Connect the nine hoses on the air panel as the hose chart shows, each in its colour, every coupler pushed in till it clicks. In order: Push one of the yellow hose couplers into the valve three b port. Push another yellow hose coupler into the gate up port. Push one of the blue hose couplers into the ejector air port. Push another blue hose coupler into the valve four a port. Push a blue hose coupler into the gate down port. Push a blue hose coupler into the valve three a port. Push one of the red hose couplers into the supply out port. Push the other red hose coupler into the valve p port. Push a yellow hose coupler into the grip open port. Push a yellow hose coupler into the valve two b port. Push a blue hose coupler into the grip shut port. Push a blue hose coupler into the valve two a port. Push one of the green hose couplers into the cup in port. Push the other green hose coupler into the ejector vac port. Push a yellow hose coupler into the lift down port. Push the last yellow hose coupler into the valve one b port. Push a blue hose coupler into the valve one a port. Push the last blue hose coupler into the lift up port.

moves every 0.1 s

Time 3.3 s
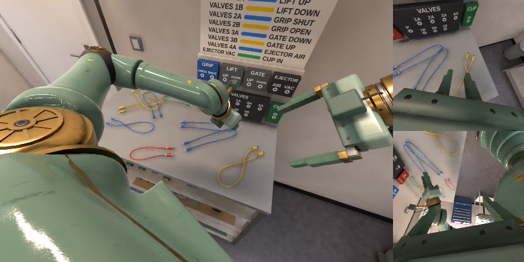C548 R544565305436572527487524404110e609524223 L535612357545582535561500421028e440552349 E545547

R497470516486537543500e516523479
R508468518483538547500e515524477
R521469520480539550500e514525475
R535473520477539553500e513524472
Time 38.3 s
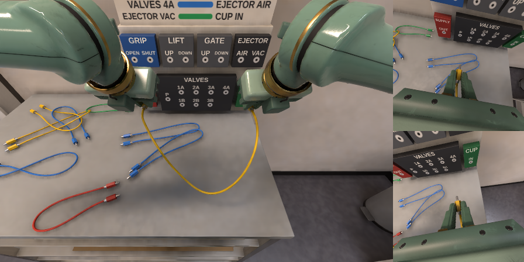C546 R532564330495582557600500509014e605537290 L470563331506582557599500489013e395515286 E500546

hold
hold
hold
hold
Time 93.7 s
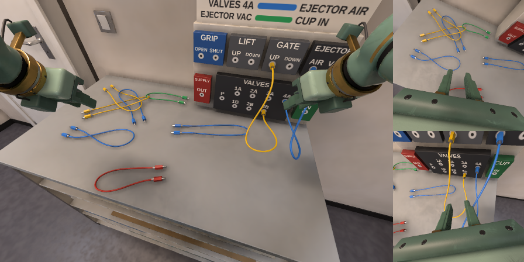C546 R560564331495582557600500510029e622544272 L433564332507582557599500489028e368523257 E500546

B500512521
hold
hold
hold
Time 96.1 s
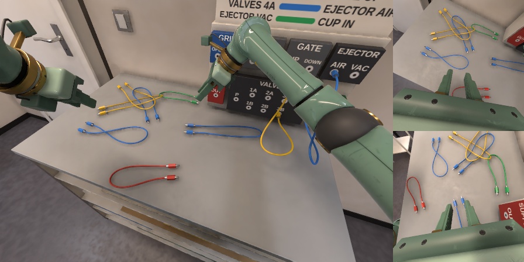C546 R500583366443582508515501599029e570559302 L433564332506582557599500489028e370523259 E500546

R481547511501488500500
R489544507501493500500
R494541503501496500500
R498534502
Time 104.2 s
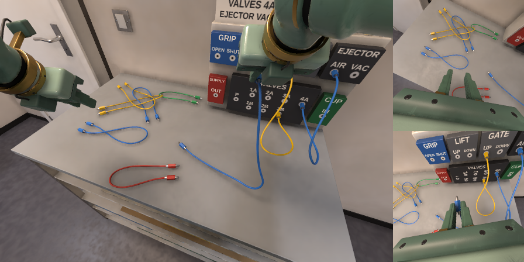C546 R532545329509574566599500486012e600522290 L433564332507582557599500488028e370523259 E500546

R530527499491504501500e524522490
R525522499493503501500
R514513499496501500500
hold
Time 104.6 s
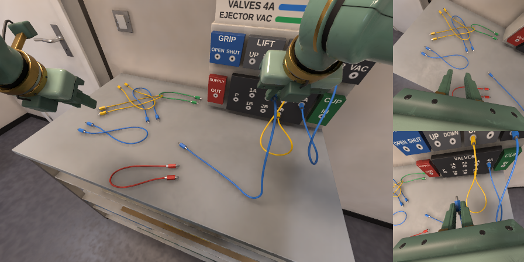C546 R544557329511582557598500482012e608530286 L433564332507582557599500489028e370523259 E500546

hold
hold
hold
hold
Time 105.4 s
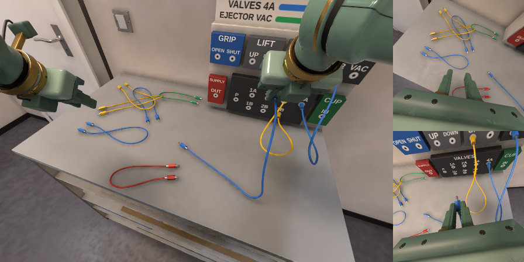C546 R544557329511582556598500482012e608530286 L433564332507582557599500489028e370523259 E500546

hold
hold
hold
hold
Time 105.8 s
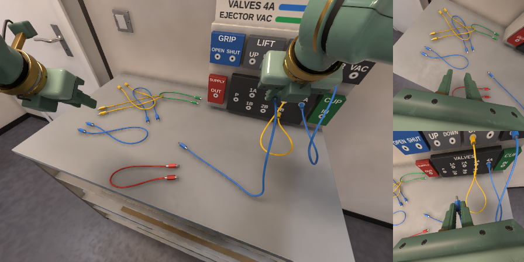C546 R544557329511582556598500482012e608530286 L433564332507582557599500489028e370523259 E500546

hold
hold
hold
hold
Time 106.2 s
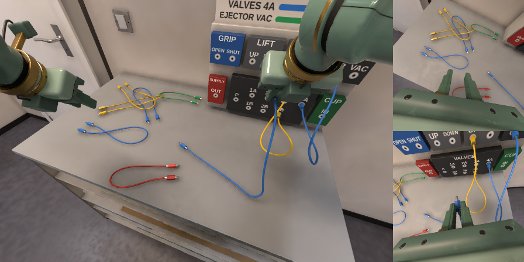C546 R544557329511582556598500482012e608530286 L433564332507582557599500489028e370523259 E500546

L510509503500493500500
L521520507500485500500
L529526510500480500500
L533530510500477500500
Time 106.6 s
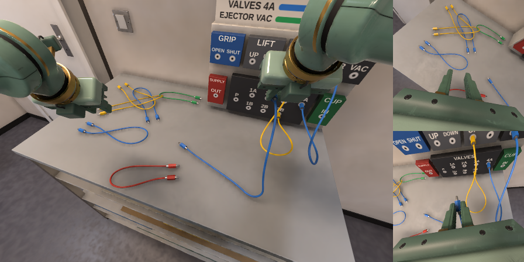C546 R544557329511582556598499482012e608530286 L441572335495582557600500508028e379518272 E500546

L534531510501476500500
L535531509501476500500
L535531509500476499500
L535532509500476499500
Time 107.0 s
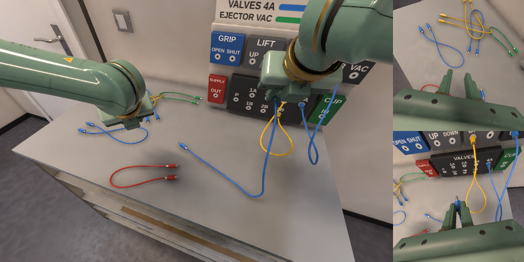C546 R544557329511582556598499482012e608530286 L455585338477582552592501539028e406513292 E500546

L536531508501477500500
L537529507501480500500
L538525505500485499500
L537522503500490499500
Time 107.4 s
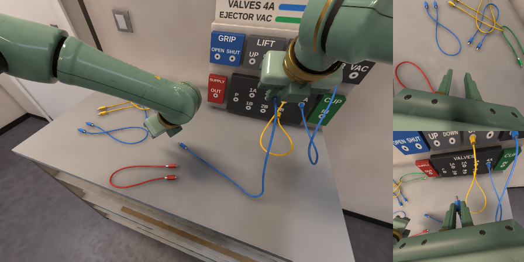C546 R544557329511582556598500482012e608530286 L473600342460582541573501569028e434519302 E500546

L534518501500494499500
L530514500500497499500
L525511500
L519508500
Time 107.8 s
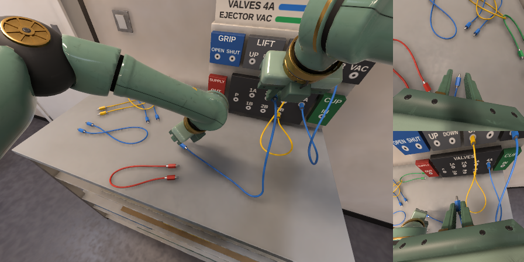C546 R544557329511582556598500482012e608530286 L486607342457582539568501573028e449525303 E500546

L511504500
hold
L500500499
hold
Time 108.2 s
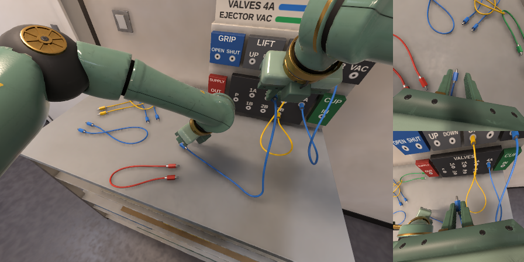C546 R544557329511582556598500482012e608530286 L489608342458582539568500573028e451527303 E500546

hold
hold
hold
hold
L499499500
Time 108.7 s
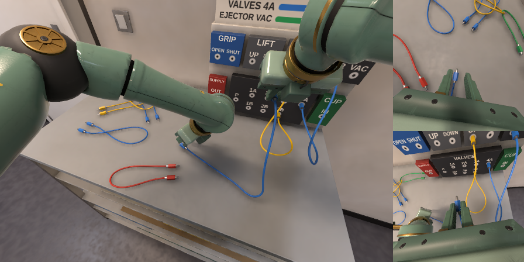C546 R544557329511582556598500482012e608530286 L489608342458582539568500573028e451527303 E500546

hold
hold
hold
L500509498
L500518497
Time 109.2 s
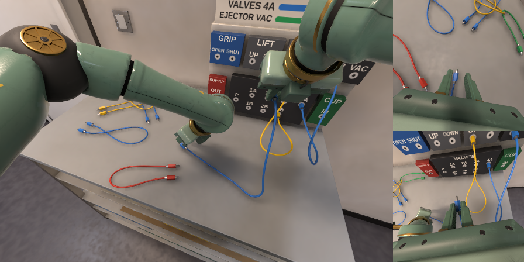C546 R544557329511582556598500482012e608530286 L489610342458582539568500573028e451528303 E500546

L500520498500499500500
L499517499
L500514498
L500511498
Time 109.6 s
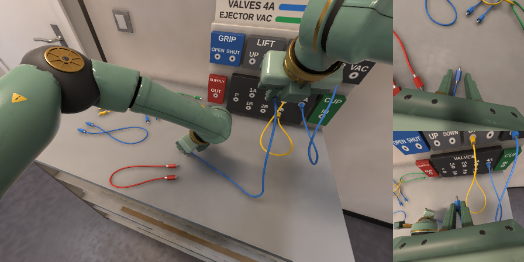C546 R544557329511582556598500482012e608530286 L489617342458582538567500574028e453533304 E500546

L500505499
L500501500
hold
hold
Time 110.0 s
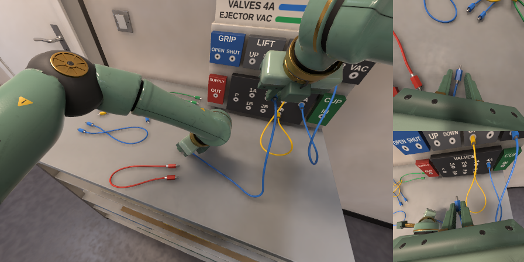C546 R544557329511582556598500482012e608530286 L489619341458582539568500574028e453534304 E500546

L500499499500500500472
hold
hold
hold
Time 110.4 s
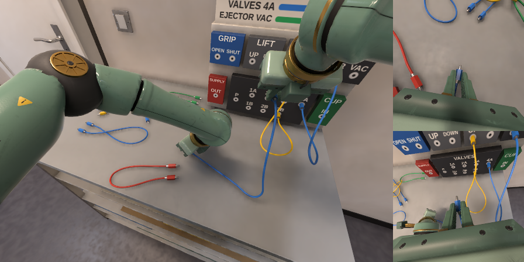C546 R544557329511582556598500482012e608530286 L489619341458582539568500574013e453534304 E500546

R499500499 L499497500500502500500
R496502500500498500500 L494486501500509500500
R492504500500495500500 L488472501500518500500
R489504500500494500500 L484461499500524500500
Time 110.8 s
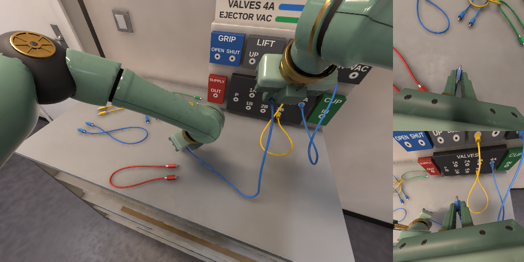C546 R542558330508582557599500486012e607531287 L485611342466582546581500559013e446529304 E500546

R488505500500493500500 L482455497500526500500
R488506500500493500500 L482451494500526500500
R488506499500493501500 L483451490500524501500
R489505499501493501500 L483451487500522501500
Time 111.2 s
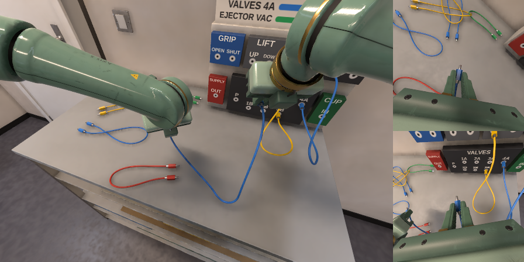C546 R537561330501582557600500497012e606535289 L478589339487582556597500524013e422516299 E500546

R490505500500494500500 L483452485500520501500
R490505500500494500500 L484455485499519501500
R491505500500494500500e495512504 L486460487499516500500
R492505500500495500500 L489465489500514500500
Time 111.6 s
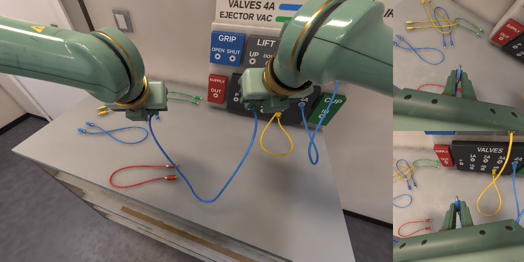C546 R533563330496582557600500506012e604540291 L471570333502582558600499496013e402509288 E500546

R493503500500496500500 L491472491500511501500
R496501499 L494484494499506500500
L498495498499502500500
hold
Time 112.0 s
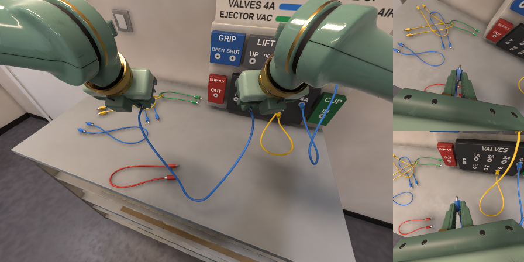C546 R531564330495582557600500509012e603541291 L469564331507582557599500488013e395508283 E500546

R500500500 L501500500
hold
hold
hold
hold
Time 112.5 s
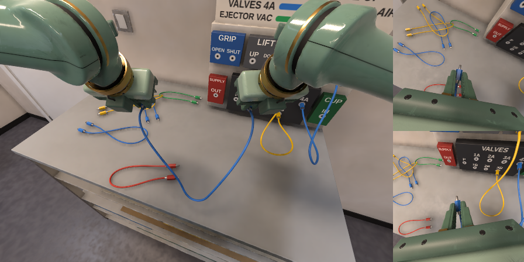C546 R531564330495582557600500509012e603541291 L469564331507582557599500488013e396508283 E500546

hold
R499499499
B500499496
B500496484
B501491467
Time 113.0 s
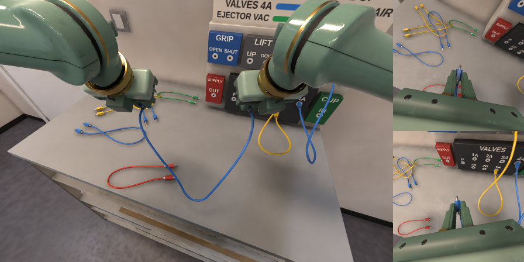C546 R531564330495582557600500509012e603541291 L469564331507582557599500488013e396508283 E500546

B501487452
B501485442
B501484437
B500484437
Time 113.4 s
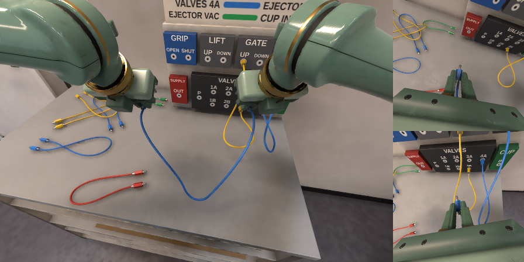C546 R531564330495582557600500509012e603541291 L469564331507582557599500488013e396508283 E500546

B500485442
B501487453
B501491467
B500496484
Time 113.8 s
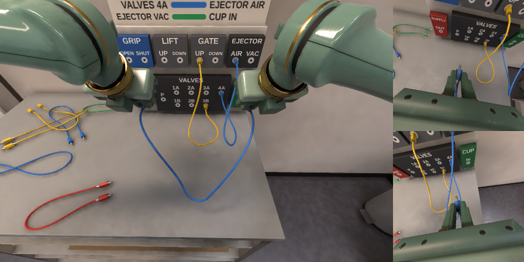C546 R531564330495582557600501509012e602541291 L469564331506582557599500488013e395508283 E500546

hold
hold
hold
hold
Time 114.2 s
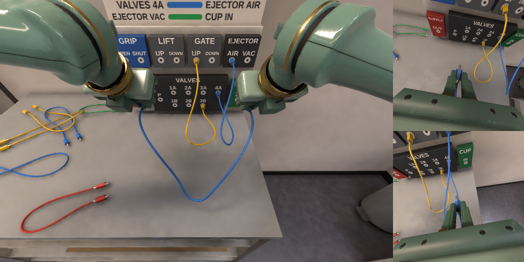C546 R531564330495582557600500509012e603541291 L469564331507582557599500488013e396508283 E500546

hold
hold
hold
hold
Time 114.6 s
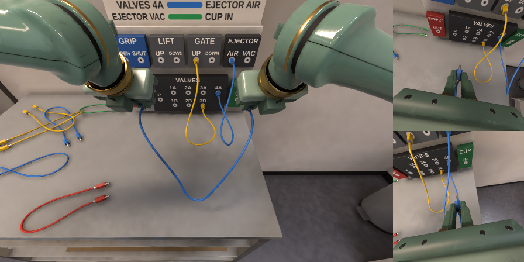C546 R531564330495582557600500509012e603541291 L469564331507582557599500488013e396508283 E500546

R506497505 L514498509500499500500
R512495512 L528495519500498500500
R517495516 L539494526500497500500
R518495517 L543493529501497500500
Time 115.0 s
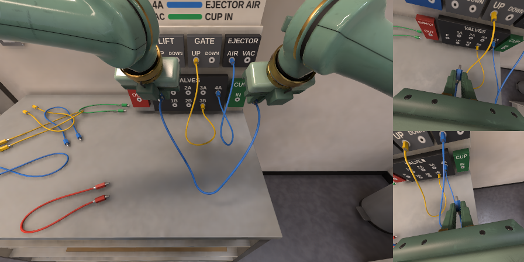C546 R536562335495582557600500509012e605542290 L482563340504583556600500492013e407505289 E500546

R518493518 L545493530501497500500
R520492520 L545495530501497499500
R521493521501501500500 L544502530501497499500
R520493520 L540512530501497500500
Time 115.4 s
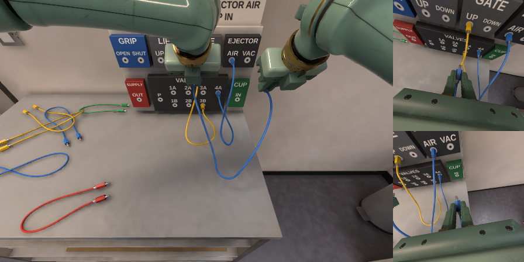C546 R545559344495582557600500508012e608545287 L502563353501583556600500497013e430507297 E500546

R518493518 L527527528501498500500
R516494516 L514539527
R514494515e500505500 L504544527
R513494514 L500542527
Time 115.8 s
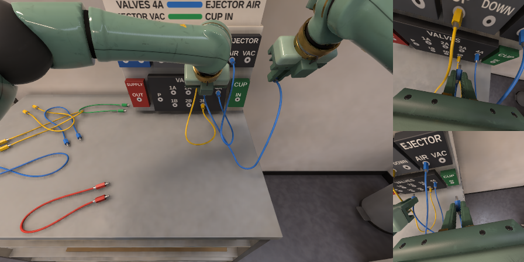C546 R552557352495582557600500508012e609546286 L508580365500583556600500499013e442519302 E500546

R512495512 L500536526
R511496510 L500529525
R510496509 L499520522
R508497507 L499513519501500500500
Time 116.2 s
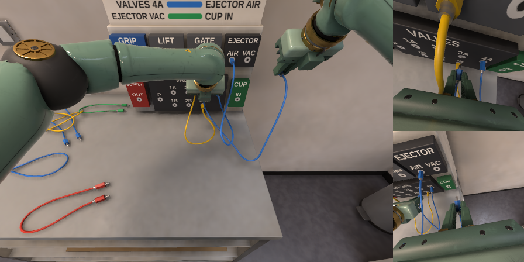C546 R557555356495582557600500508012e609547286 L508591374501582557600500499013e447531304 E500546

R504498503 L499507511
hold
hold
hold
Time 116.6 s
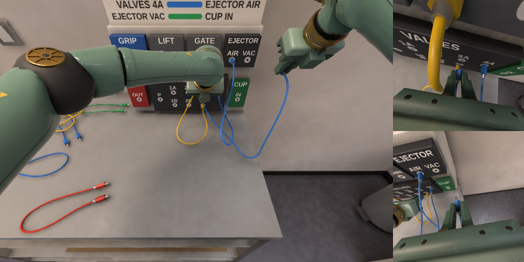C546 R558555357495582557600500508012e610547286 L508592377501582557600500499013e449534304 E500546

R500499500
hold
hold
hold
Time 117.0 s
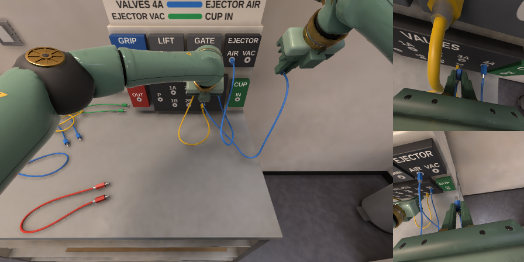C546 R558555357495582557600500508012e609547286 L508592377501582557600500499013e449534304 E500546

hold
hold
L501499500
hold
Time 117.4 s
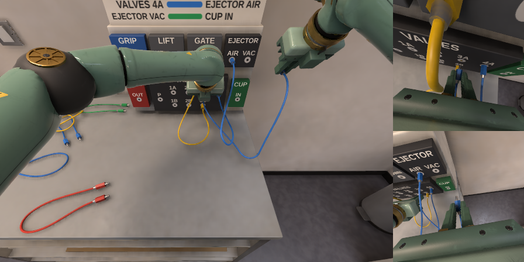C546 R558555357495582557600500508012e610547286 L508592377501582557600500499013e449534304 E500546

hold
hold
hold
hold
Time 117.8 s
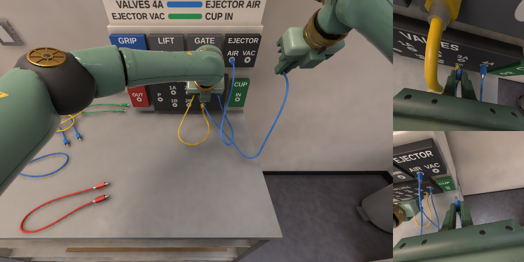C546 R558555357495582557600500508012e609547286 L508592377501582557600500499013e449534304 E500546

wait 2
L500500500
L500500502
L500499504
L500499505500501500500
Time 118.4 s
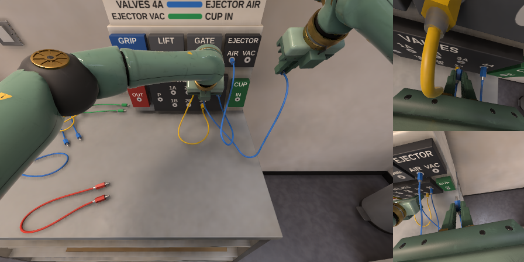C546 R558555357495582557600500508012e609547286 L508592379500582557600500499013e450535304 E500546

L500499505
L500499505
L500499505
L500499505
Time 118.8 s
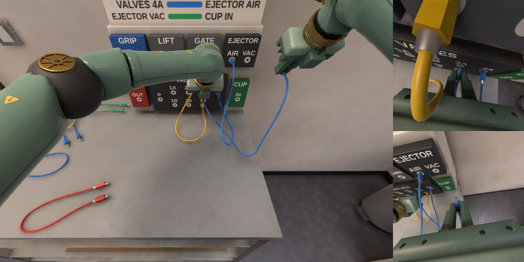C546 R558555357495582557600500508012e609547286 L508592381501582557600500498013e452536304 E500546

L500500506
L500500507
L500500507
L500500508
